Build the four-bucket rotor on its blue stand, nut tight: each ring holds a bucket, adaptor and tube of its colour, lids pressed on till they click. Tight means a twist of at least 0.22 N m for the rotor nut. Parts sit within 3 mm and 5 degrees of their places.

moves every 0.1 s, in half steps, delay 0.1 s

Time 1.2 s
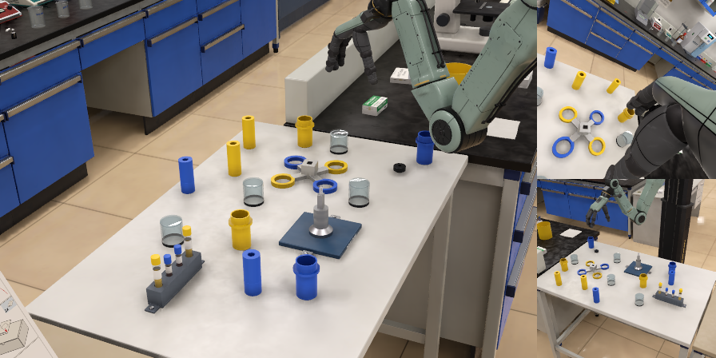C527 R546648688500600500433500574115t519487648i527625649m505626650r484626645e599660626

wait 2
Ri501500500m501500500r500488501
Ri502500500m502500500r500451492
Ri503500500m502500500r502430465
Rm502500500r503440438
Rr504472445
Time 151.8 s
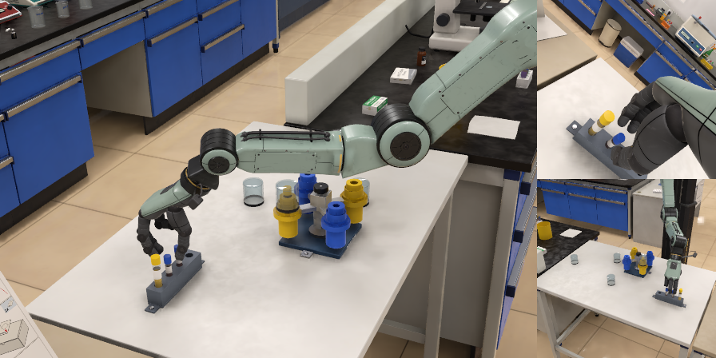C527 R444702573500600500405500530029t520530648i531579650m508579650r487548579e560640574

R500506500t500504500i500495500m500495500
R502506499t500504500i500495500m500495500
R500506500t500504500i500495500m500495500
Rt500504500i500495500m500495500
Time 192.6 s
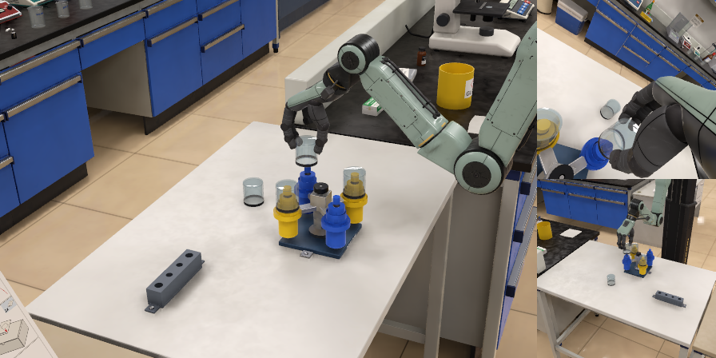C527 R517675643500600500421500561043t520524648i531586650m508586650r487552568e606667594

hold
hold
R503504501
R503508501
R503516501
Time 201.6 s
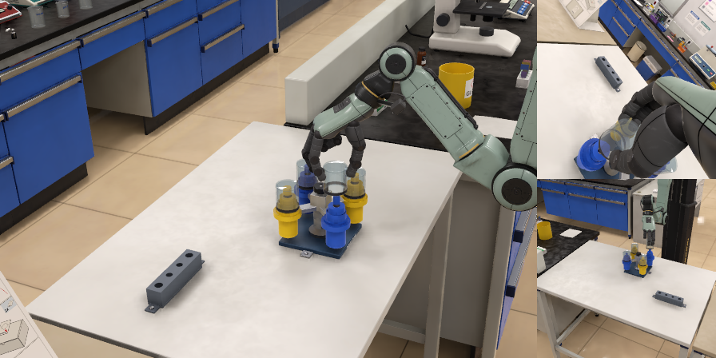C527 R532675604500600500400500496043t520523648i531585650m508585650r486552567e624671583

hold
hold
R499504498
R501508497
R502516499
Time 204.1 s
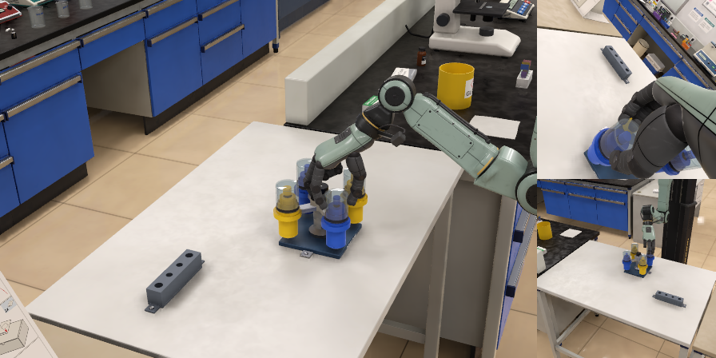C527 R532690604499600500400499496043t520523648i531585650m507585649r486552567e632672580

hold
hold
R500498500t501512498i499494499m500494498
Rt500499500i500499500m500499500
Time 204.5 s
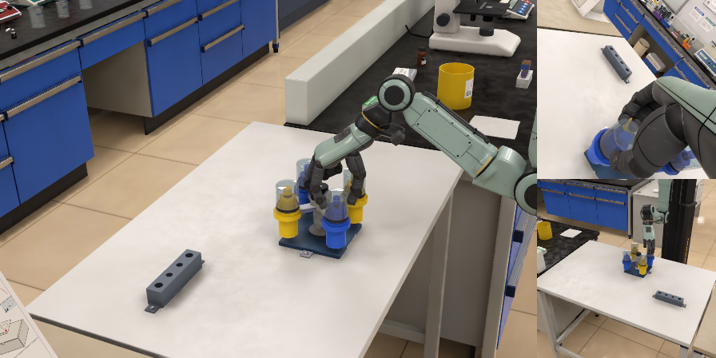C527 R532690604500600500400500496043t520523648i531585650m507585650r486552567e632672580

R500496500i500501500m500501500
R500494500
R500492500t500500499i500501500m500501500
R500486500t500499500i500501500m500501500
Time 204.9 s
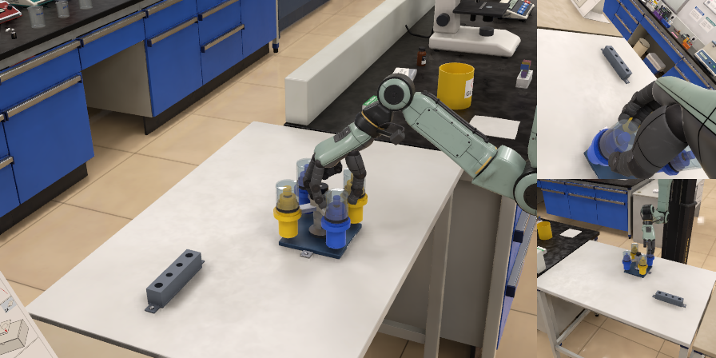C527 R532689604500600500400500496047t520521648i532586650m507587650r486552567e632672580

R500470500t500496500i500505500m500505500r500500501
R499452498t500492501i499510500m500510500r500498505
R498436492t500490501i499512500m500512500r501496508
R494428483t500493500i499509500r501497508
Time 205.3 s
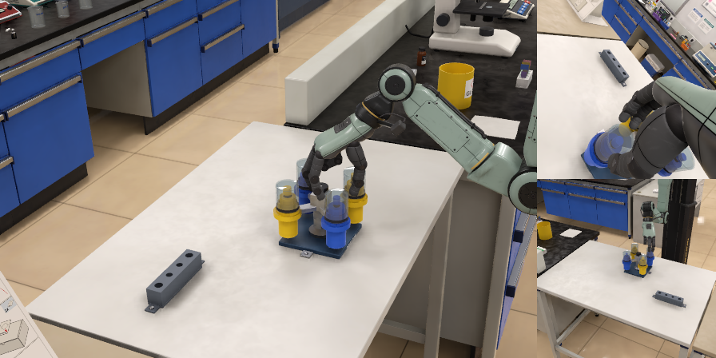C527 R532681604500600500400500496060t519515649i531594650m508594650r486551570e627671582

R490432469t500498500r500499507
R486442458m501502500r500500505
R481452443t500501500
R477458431
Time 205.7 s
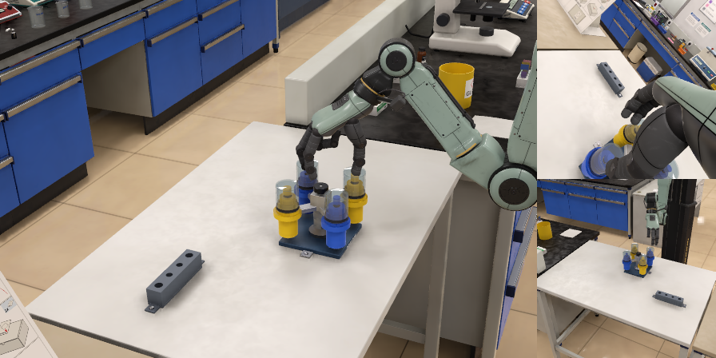C527 R529667596500600500400500496070t519511649i530600650m508600650r486548579e616670584

R477470431
R480480436
R484486448
R487492464
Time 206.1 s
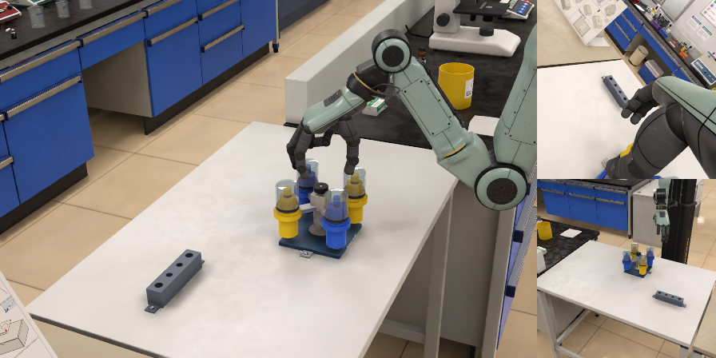C527 R525661583500600501400500496070t519511649i530600650m508601650r487548579e610669582

R494496483
hold
R500500500
hold
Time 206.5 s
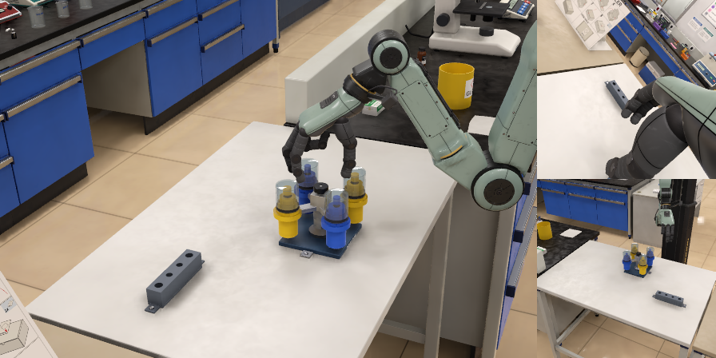C527 R523660578500600500400500496070t519511649i530600650m509601650r487548579e608669581

hold
hold
hold
hold
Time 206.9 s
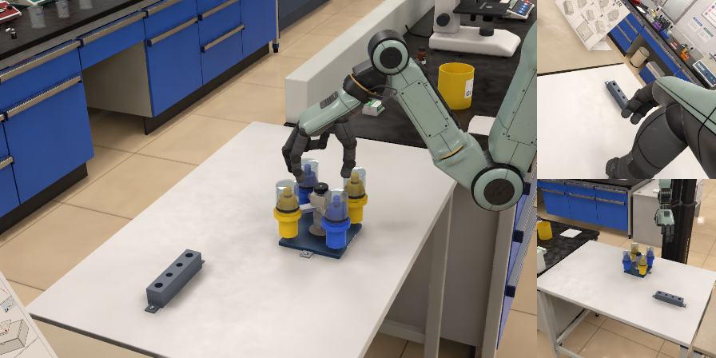C527 R523660578500600500400500496070t519511649i530600650m509601650r487548579e608669581

hold
hold
hold
hold
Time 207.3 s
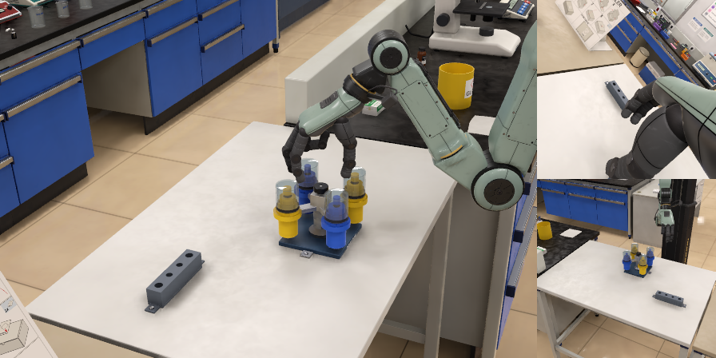C527 R523660578500600500400500496070t519511649i530600650m509601650r487548579e608669581

done
